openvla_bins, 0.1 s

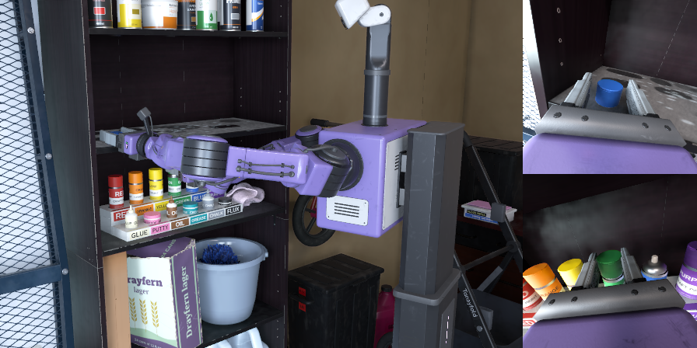R -281 -24 1899, -73 -19 66, 69 -16 71, 40. L -404 -109 1608, -79 -25 55, 60 -17 78, 62. Base. Camera 1422, 0 -98 -22

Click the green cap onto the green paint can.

128 132 129 127 128 126 77 128 128 128 128 128 128 169 128 128 128
